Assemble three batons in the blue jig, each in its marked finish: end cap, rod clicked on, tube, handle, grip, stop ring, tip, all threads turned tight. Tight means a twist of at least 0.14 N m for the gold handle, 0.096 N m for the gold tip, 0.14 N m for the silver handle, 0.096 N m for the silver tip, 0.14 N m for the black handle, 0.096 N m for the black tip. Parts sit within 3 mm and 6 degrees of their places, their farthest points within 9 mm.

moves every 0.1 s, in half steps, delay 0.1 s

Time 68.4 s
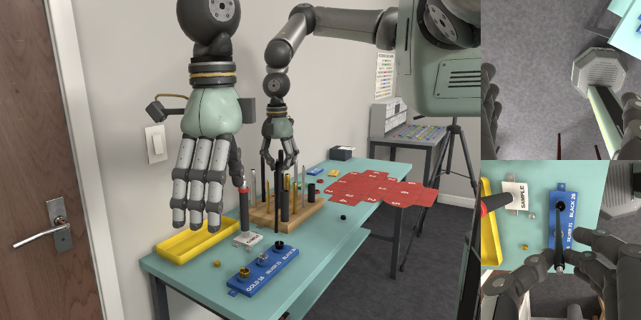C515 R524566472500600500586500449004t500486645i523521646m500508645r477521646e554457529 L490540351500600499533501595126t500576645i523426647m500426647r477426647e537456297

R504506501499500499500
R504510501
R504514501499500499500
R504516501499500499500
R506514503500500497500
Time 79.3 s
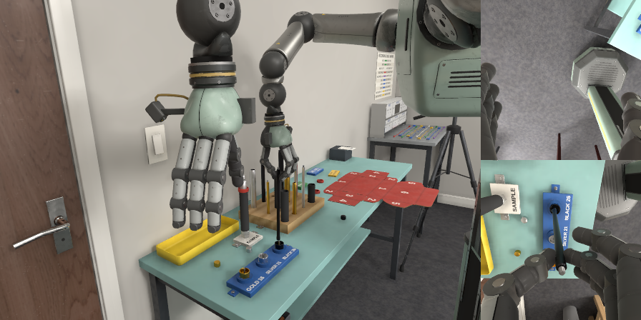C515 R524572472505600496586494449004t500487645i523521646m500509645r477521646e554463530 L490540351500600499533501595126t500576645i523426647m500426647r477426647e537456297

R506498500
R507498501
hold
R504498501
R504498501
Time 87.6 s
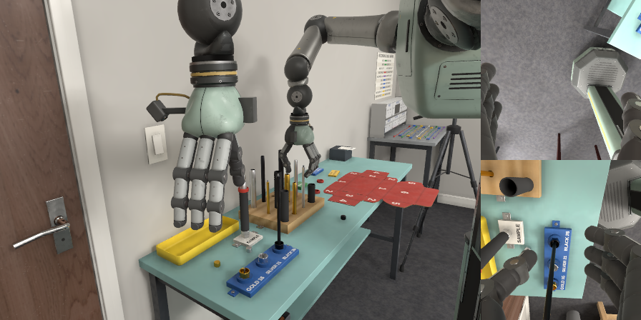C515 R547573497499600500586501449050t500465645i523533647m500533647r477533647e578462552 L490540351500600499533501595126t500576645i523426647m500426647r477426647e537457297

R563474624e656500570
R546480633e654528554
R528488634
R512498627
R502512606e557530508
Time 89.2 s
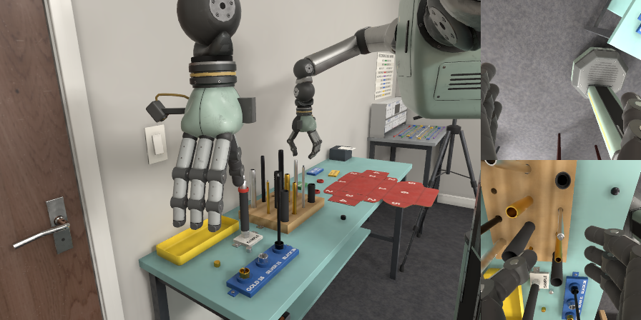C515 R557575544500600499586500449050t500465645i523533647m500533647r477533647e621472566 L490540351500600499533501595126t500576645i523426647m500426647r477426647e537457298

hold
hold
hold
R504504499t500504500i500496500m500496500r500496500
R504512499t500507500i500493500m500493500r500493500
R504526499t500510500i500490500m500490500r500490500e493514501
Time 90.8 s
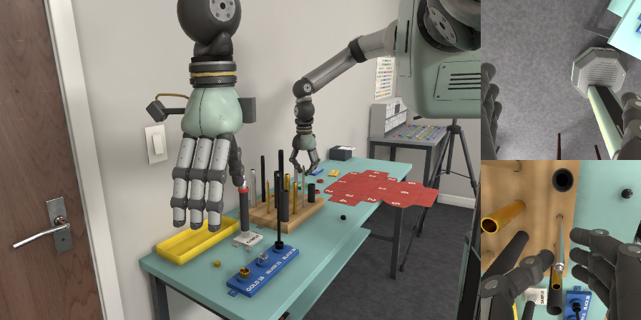C515 R557592544500600499586500449017t500483643i523518646m500518646r477518646e616480566 L490540351500600499533501595126t500576645i523426647m500426647r477426647e537457297

hold
hold
hold
hold
Rt500503500m500497500
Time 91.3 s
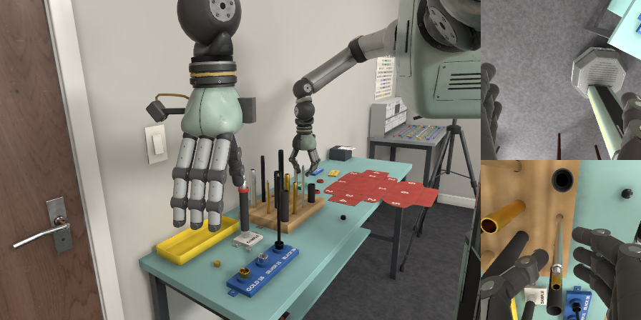C515 R557592544500600499586500449026t500478644i523520647m500521646r477520647e616480566 L490540351500600499533501595126t500576645i523426647m500426647r477426647e537457297

Rt500509500m500483495
hold
Rm500484495
Rt500505500m500487496
Rt500507500m500485495
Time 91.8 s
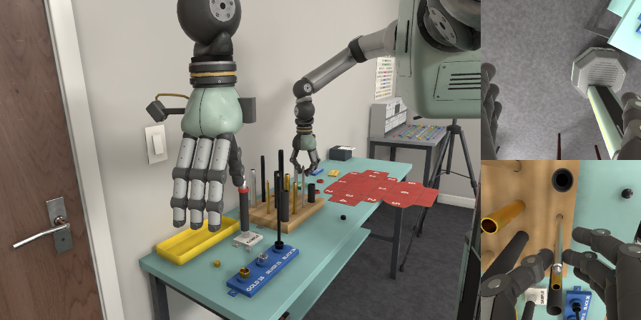C515 R557592544500600499586500449006t500483645i523520647m500507643r477520647e616480566 L490540351500600499533501595126t500576645i523426647m500426647r477426647e537457297

Rt500511499m500486494
Rt500515498
Rt500518495
Rt500520492
Rt500519490
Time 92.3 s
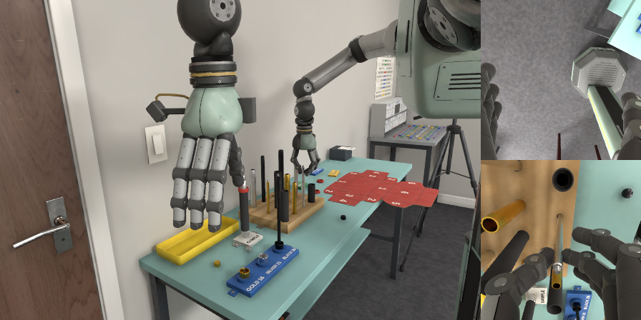C515 R557592544499600499586500449004t500487647i523520647m500509645r477520647e617480566 L490540351500600499533501595126t500576645i523426647m500426647r477426647e537457298

hold
R503498500
R501488499
R499474499
R496448499501498499500
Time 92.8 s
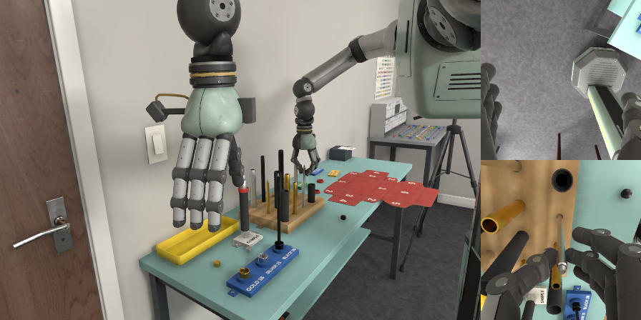C515 R557590544500600499586500449004t500489645i523520647m500511645r477520647e617479566 L490540351500600499533501595126t500576645i523426647m500426647r477426647e537457297

R490424496500494500500
R476402490500492500500
R462392485500490500500
R445392479500486500500e453450493
R432400475501486499500e432430486
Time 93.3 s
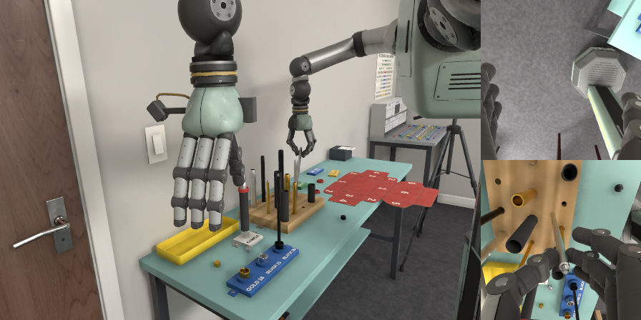C515 R550567541499600499589500455004t500489645i523521647m500511646r477521647e614471565 L490540351500600499533501595126t500576645i523426647m500426647r477426647e537457298

R421406472501486499500e419418476
R415414467500486500500e414418465
R412422461500486500500e411426457
R409428455500486500500e411440451
R412436447499486501500e413438440
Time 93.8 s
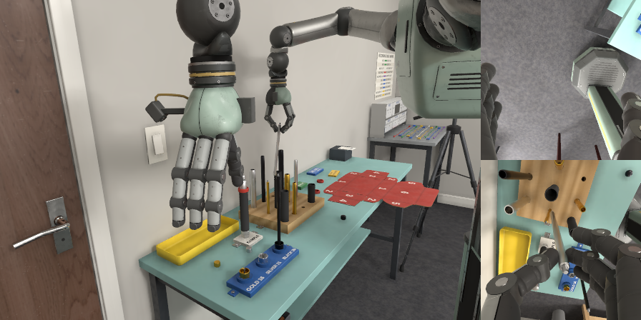C515 R524542531500600500595500469004t500489645i523521647m500511646r477521647e592450556 L490540351500600499533501595126t500576645i523426647m500426647r477426647e537457297

R413438437499486501500e415442433
R422442426500486500500e420456433
R433448414500486500500e427464431
R448452401500486503500e440456424
R465456390500486503500e451458427
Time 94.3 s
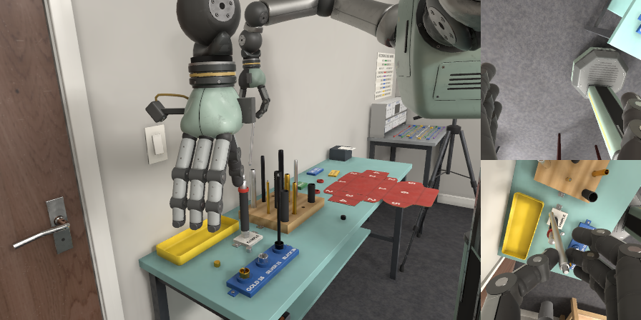C515 R505529512500600499598499481004t500489645i523521647m500511646r477521647e572437537 L490540351500600499533501595126t500576645i523426647m500426647r477426647e537457297

R485462384499486501500e459470437
R501468383499486501500
R513478381499484501500
R522490384499486501500
R526520391499486501500
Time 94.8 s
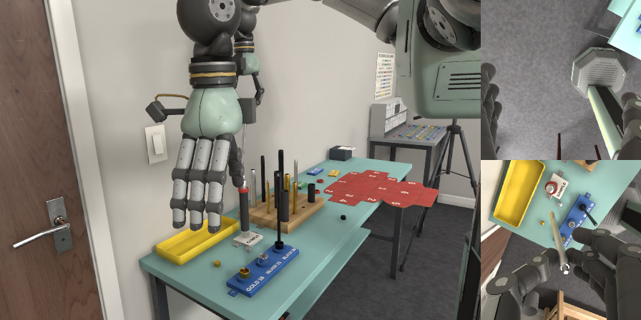C515 R503521479499600499600500495004t500489645i523521647m500511646r477521647e563431522 L490540351500600499533501595126t500576645i523426647m500426647r477426647e537457297

R528550401500486500500
R525580423500486500500e455536464
R519602443497486500500e455550472
R515612462497486500500e453570482
R513616476499486501500e455578483
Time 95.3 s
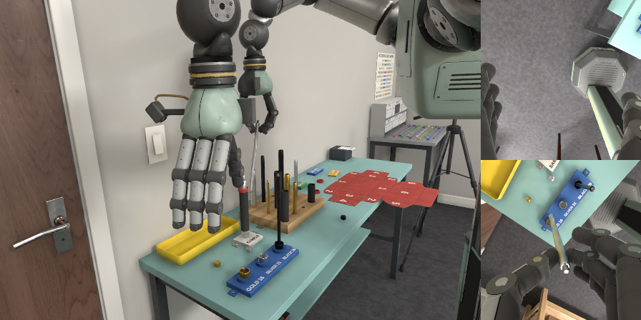C515 R509544456500600499600500509004t500489645i523521647m500511646r477521647e551442513 L490540351500600499533501595126t500576645i523426647m500426647r477426647e537457298

R510616484499486501500
R507608490499488501500
R506588494500492500500
R504566499501494501500
R503546500
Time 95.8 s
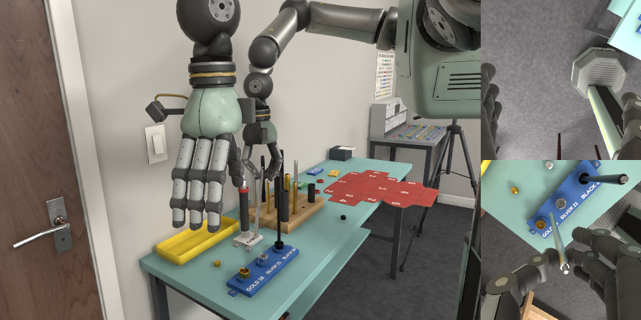C515 R510569453500600499598500518004t500489645i523521647m500511646r477521647e543459509 L490540351500600499533501595126t500576645i523426647m500426647r477426647e537457297

R503526503
R503510503
hold
hold
hold
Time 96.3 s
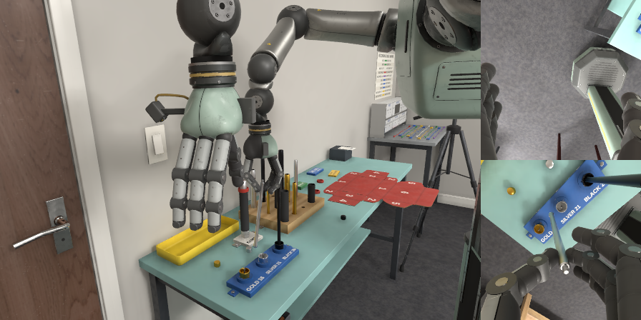C515 R510575453500600499598501519004t500489645i523521647m500511646r477521647e542462509 L490540351500600499533501595126t500576645i523426647m500426647r477426647e537457297

hold
hold
R506496503
hold
hold
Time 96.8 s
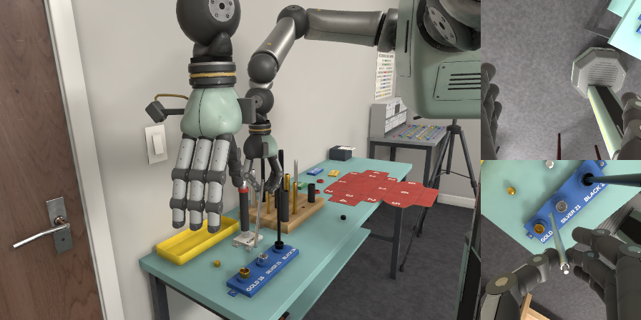C515 R510574453499600499598501519004t500489645i523521647m500511646r477521647e542462509 L490540351500600499533501595126t500576645i523426647m500426647r477426647e537457297

hold
R503500503499500499500
R503502503
R503504503501500496500
R501508504503500494500
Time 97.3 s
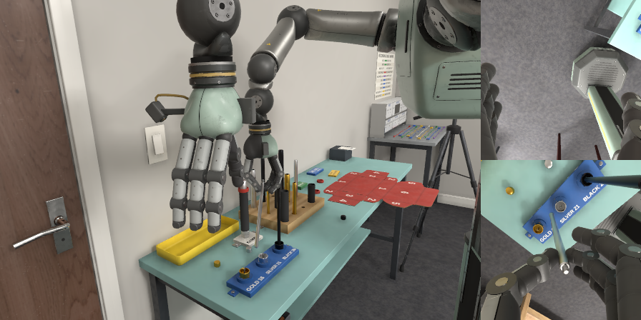C515 R510575453501600499598500519004t500489645i523521647m500511646r477521647e542462509 L490540351500600499533501595126t500576645i523426647m500426647r477426647e537457297

R500510503503500494500
R500510503501500493500
R501512504501500493500
R503512506501500493500
R503510506501500493500
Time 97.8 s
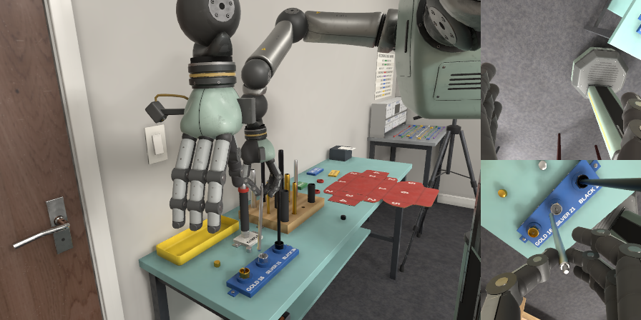C515 R510579454508600501598492519004t500489645i523521647m500511646r477521647e541465505 L490540351500600499533501595126t500576645i523426647m500426647r477426647e537457297

R501508504503500494500
R503506503501500496500
hold
R501500501
hold
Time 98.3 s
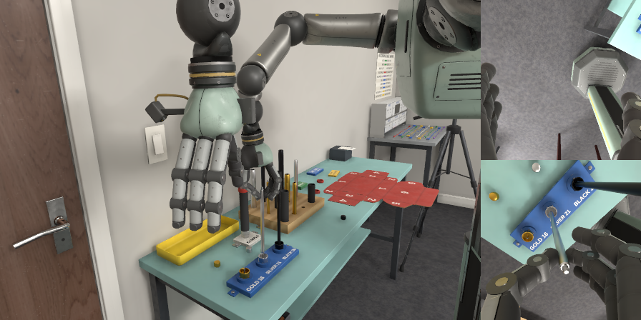C515 R510581454512599502597488519004t500489645i523521647m500511646r477521647e540467503 L490540351500600499533501595126t500576645i523426647m500426647r477426647e537457297

hold
hold
hold
R504498501
hold
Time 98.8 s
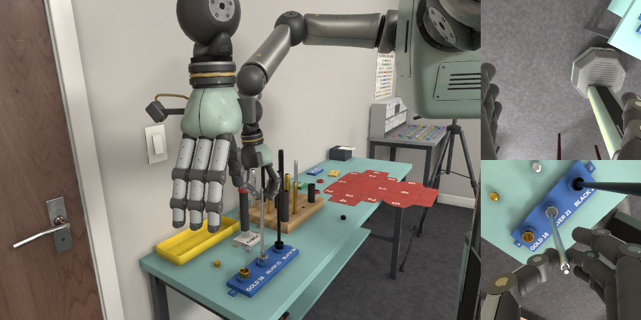C515 R510581454512599502597488519004t500489645i523521647m500511646r477521647e540467503 L490540351500600499533501595126t500576645i523426647m500426647r477426647e537457297

R504498504
hold
R504498504
hold
hold
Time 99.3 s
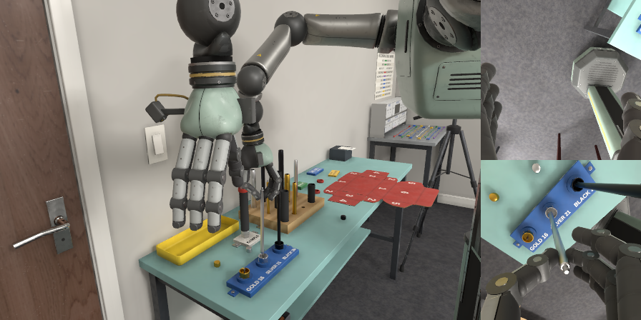C515 R510581455512599502597488519004t500490645i523521647m500512646r477521647e540467504 L490540351500600499533501595126t500576645i523426647m500426647r477426647e537457297

hold
R504498501
hold
R506500500
R506504500
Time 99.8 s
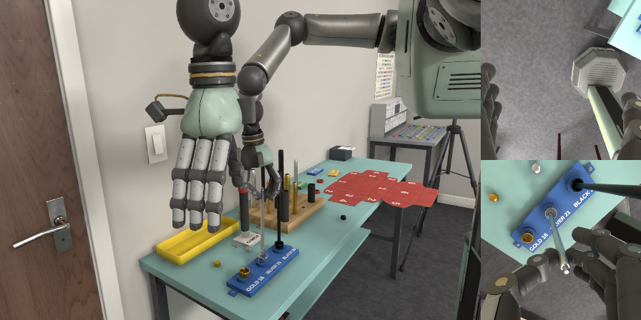C515 R510581455512599502597488519004t500490645i523521647m500511646r477521647e540467504 L490540351500600499533501595126t500576645i523426647m500426647r477426647e537457297

R504506501
R503508503
R503510503
R503510500
R501508499
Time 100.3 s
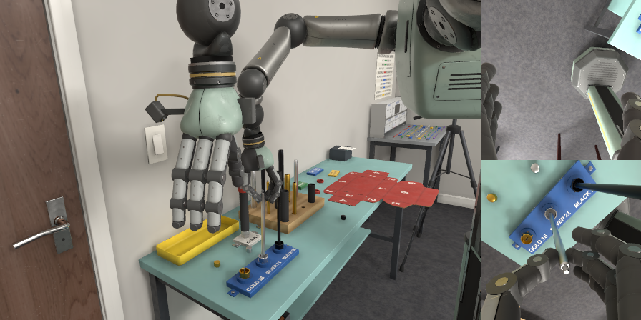C515 R511584455512599502597488519004t500490645i523521647m500512646r477521647e540469504 L490540351500600499533501595126t500576645i523426647m500426647r477426647e537457297

R500506500
R499506501
R497508500
R500506500
R501502501
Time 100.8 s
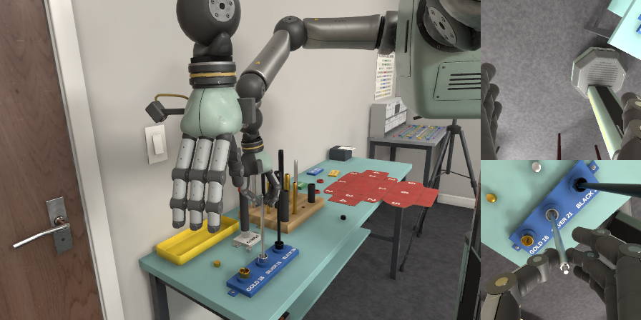C515 R509586455512599502597488519004t500490645i523521647m500512646r477521647e539471502 L490540351500600499533501595126t500576645i523426647m500426647r477426647e537457297

R504498501
hold
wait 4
Rt500498500m500487495
Rt500499500m500497499
R503500503m500501500
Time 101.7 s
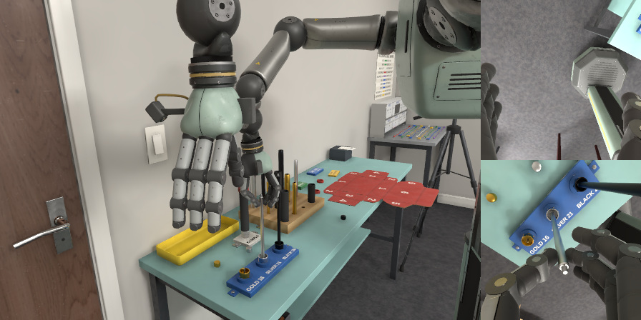C515 R510586454512599502597488519006t500486646i523521647m500510645r477521647e539471502 L490540351500600499533501595126t500576645i523426647m500426647r477426647e537457297

Ri500501500r500501500
Rt500502499i500502500m500502500r500502500
Rt500500499m500501500
Rt500497500i500505500m500504500r500505500
Rt500489500i500507500m500509500r500507500
R503502500501500501500t500485500i500510500m500512500r500510500
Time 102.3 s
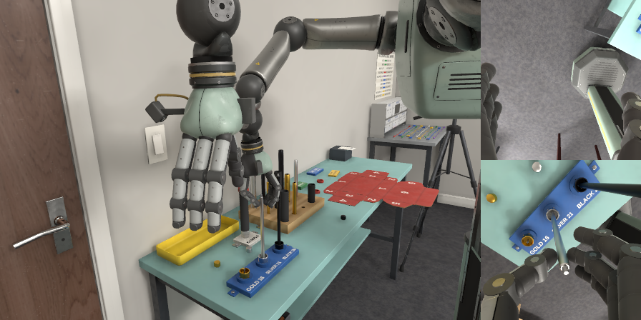C515 R510586455512599502597488519012t500486645i523524647m500515646r477524647e539471502 L490540351500600499533501595126t500576645i523426647m500426647r477426647e537457297

R504506501500500503500t500484500i500511500m500512501r500511500
R504512501499500507500t500486500i500512500m500512501r500512500
R504516501499500510500t500489500i500509500m500509500r500509500
R504520501499500513500i500505500m500506500r500505500
R504522501497500511500i500501500r500501500
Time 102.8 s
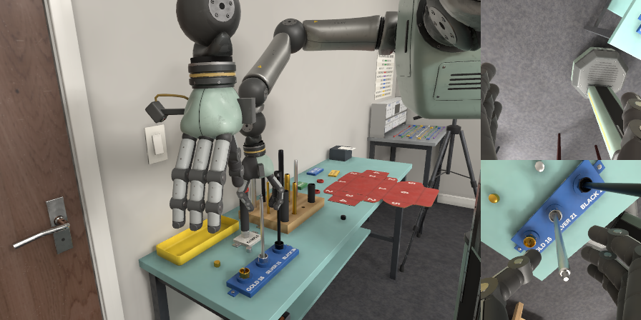C515 R510590454506600501598494519047t500467645i523539647m500532647r477539647e539473504 L490540351500600499533501595126t500576645i523426647m500426647r477426647e537457297

R504518501497500509500i500499500r500499500
R504510501500500506500i500498500r500498500
Ri500497500r500497500
R503500500i500497500r500497500
Ri500497500r500497500
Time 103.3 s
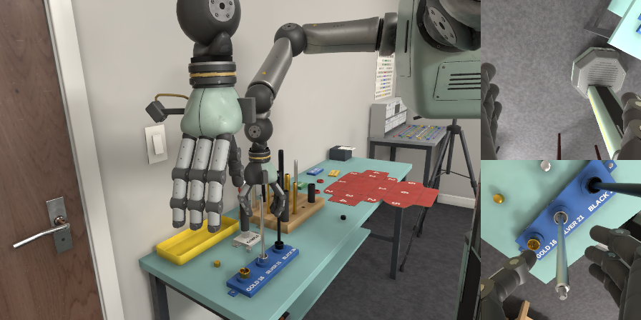C515 R510593454500600501598499519051t500464645i523537647m500533647r477537647e540475506 L490540351500600499533501595126t500576645i523426647m500426647r477426647e537457297

R503498503i500497500r500497500
hold
hold
R499506501
R493516501
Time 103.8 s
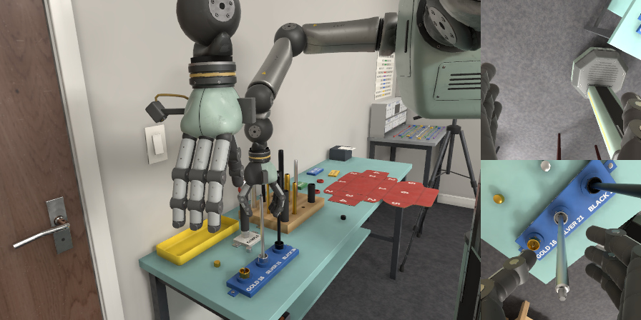C515 R510594455500600500598500519051t500464645i523534647m500533647r477534647e540475505 L490540351500600499533501595126t500576645i523426647m500426647r477426647e537457297

R492528500
R490534501
R492536503
R496534501
R500526503
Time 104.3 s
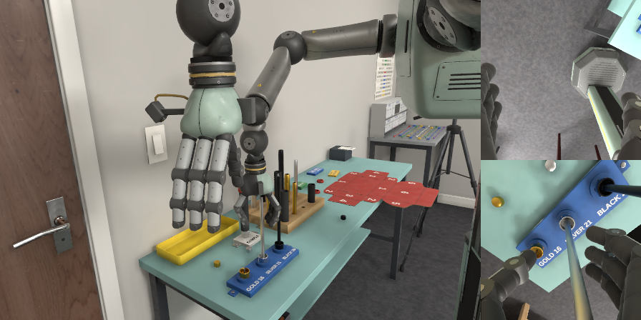C515 R507603455501600501598499519051t500464645i523534647m500534647r477534647e539482502 L490540351500600499533501595126t500576645i523426647m500426647r477426647e537457297

R501520501
R504514501
R504512501
R501512501
R501512501
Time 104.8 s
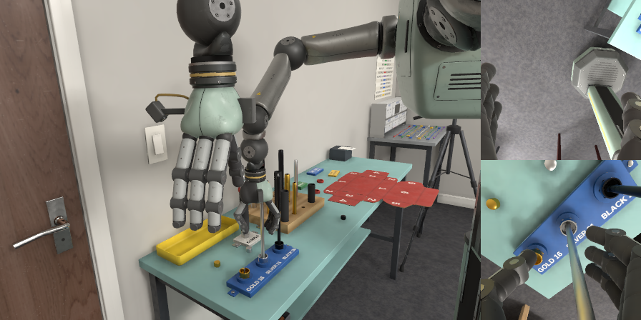C515 R506607455500600500598500519051t500464645i523534647m500534647r477534647e539485501 L490540351500600499533501595126t500576645i523426647m500426647r477426647e537457297

R504516501
R506520503
R506524503
R503528503
R503528503
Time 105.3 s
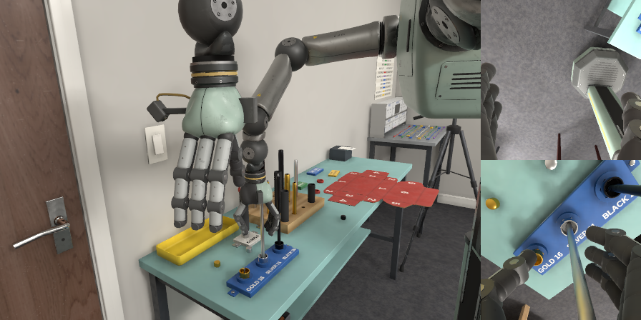C515 R506607454500600500598500519051t500464645i523534647m500534647r477534647e539486501 L491540351500600499533501595126t500576645i523426647m500426647r477426647e537457298

hold
hold
R507516504t500501500i500499500m500499500r500499500
R507498504
R504466504499504501500
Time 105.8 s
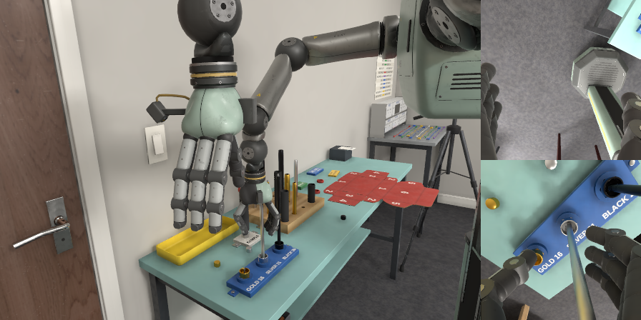C515 R506607455501600500598499519051t500465645i523534647m500533647r477534647e539485501 L490540351500600499533501595126t500576645i523426647m500426647r477426647e536457298

R504426504500508503500i500499500r500499500e503444520
R507388507501512501500
R510368513500516500500
R510362527500518500500
R510374541500518500500
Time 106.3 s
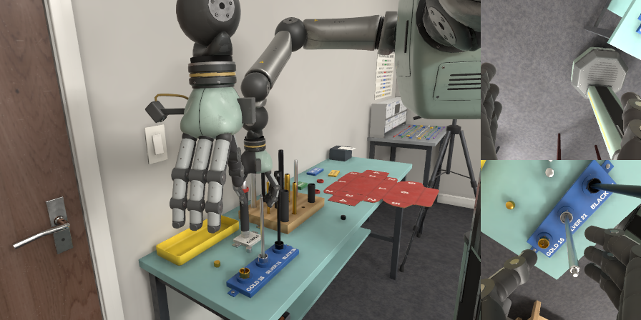C515 R507578458500600500600500507050t500465645i523533647m500533647r477533647e542466511 L490540351500600499533501595126t500576645i523426647m500426647r477426647e537457297

R513408561499516499500e537438554
R517440582499516499500
R522476606500516500500
R525502623501516499500
R529514633501516499500
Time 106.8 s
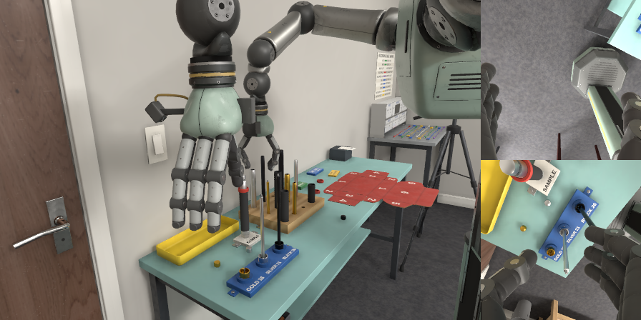C515 R511565482500600500600500492050t500465645i523533647m500533647r477533647e556456531 L490540351500600499533501595126t500576645i523426647m500426647r477426647e537457297

R529518636500518500500e566508576
R531524634500518500500e565510567
R528530631500518500500e565530565
R526538624500518500500e561544558
R525544612500516500500e548544542
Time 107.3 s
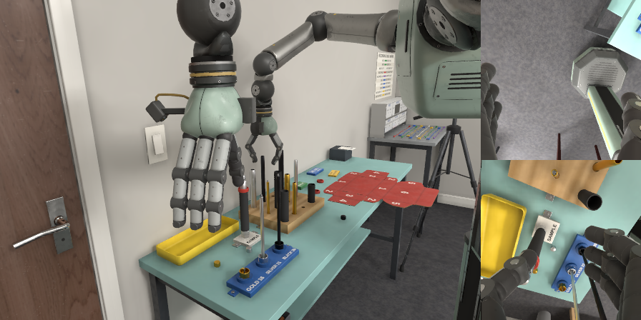C515 R518572518500600500597500475050t500465645i523533647m500533647r477533647e575462550 L490540351500600499533501595126t500576645i523426647m500426647r477426647e537457297

R519546586500512500500e537546531
R513546558501508501500e521546518
R509538531
R504524513501502501500
R503512503
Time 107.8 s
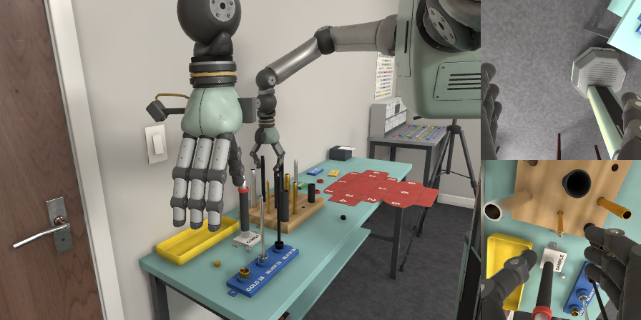C515 R521583533500600500595500468050t500465645i523533647m500533647r477533647e581472555 L490540351500600499533501595126t500576645i523426647m500426647r477426647e537457297

hold
hold
hold
R501506499t500504500i500496500m500496500r500496500
R503514497t500507500i500493500m500493500r500493500
R503526497t500510500i500490500m500490500r500490500
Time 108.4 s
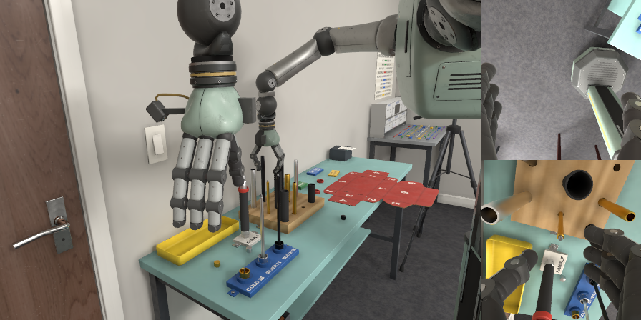C515 R521586533500600500595500468042t500469645i523529647m500528647r477529647e580473555 L490540351500600499533501595126t500576645i523426647m500426647r477426647e537457297

R501536499t500505500i500494500m500495500r500494500
R504546499t500506500i500494500m500495500r500494500
R501548499500500500500t500504499i500498499m500498499r500498499
R503546500t500516495i500492498m500491498r500492498
R503540500t500503500i500498500m500498500r500498500
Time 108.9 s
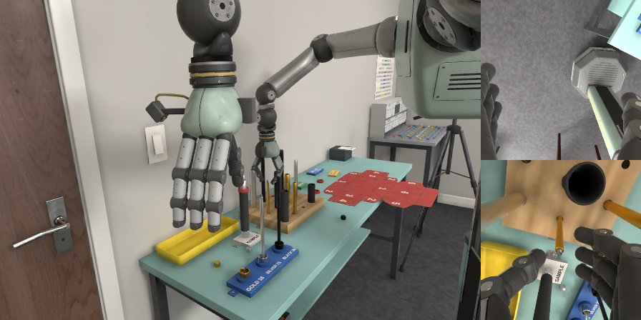C515 R521598532500600500595500468026t500478644i523521646m500521646r477521646e577480553 L490540351500600499533501595126t500576645i523426647m500426647r477426647e537457297

R503530500t500509497i500495499m500496499r500495499
R503518500t500496502i500502501m500502501r500502501
R503508500
Rt500495502
hold
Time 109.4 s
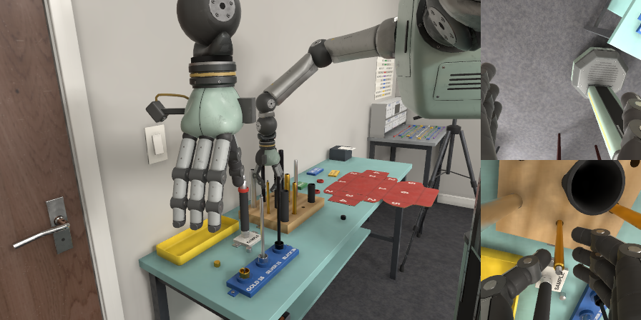C515 R521603532500600500595500468024t500479645i523521647m500520647r477521647e576483552 L490540351500600499533501595126t500576645i523426647m500426647r477426647e537457297

hold
Rt500509500m500484496
Rt500509500m500483495
Rm500483495
Rm500489496
Rt500506499m500484493
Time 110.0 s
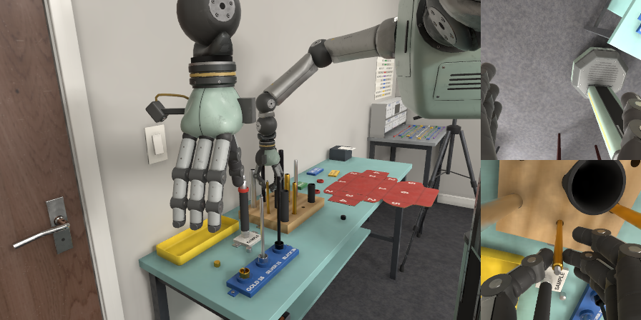C515 R521603532500600500595500468006t500484646i523521647m500508644r477521647e576483552 L490540351500600499533501595126t500576645i523426647m500426647r477426647e537457297

Rt500510498
Rt500513497
Rt500517495
Rt500519493
Rt500520491
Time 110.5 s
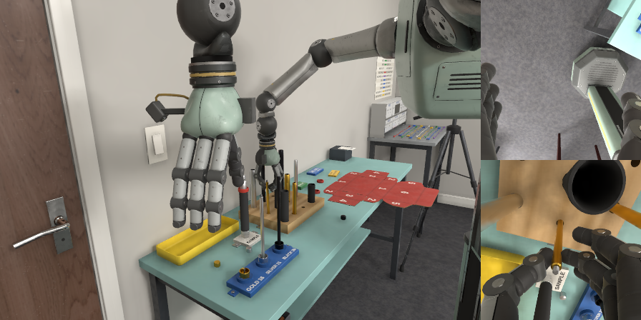C515 R521602532500600500595500468004t500485646i523521647m500508644r477521647e576483552 L490540351500600499533501595126t500576645i523426647m500426647r477426647e537457297

hold
hold
hold
hold
R503500500
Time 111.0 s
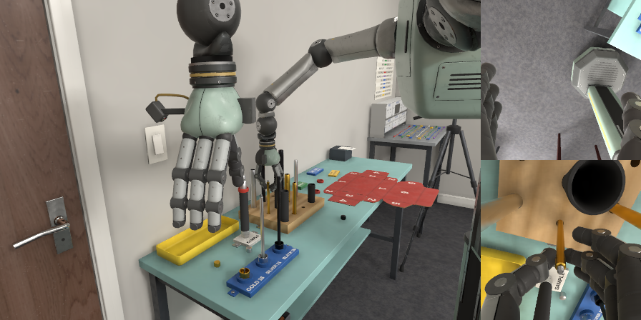C515 R521602532500600500595500468004t500488646i523521647m500510645r477521647e576483552 L490540351500600499533501595126t500576645i523426647m500426647r477426647e537457297

hold
hold
R503490500
R503474500
R501448499e504466504
R501426493
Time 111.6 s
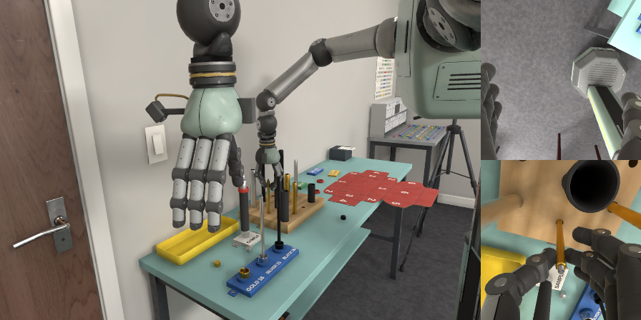C515 R521597532500600500595500468004t500488645i523521647m500510645r477521647e577479553 L490540351500600499533501595126t500576645i523426647m500426647r477426647e537457297

R494406475500498500500
R490400453
R481416425500496500500
R475438403
R472460388501496499500e433478448
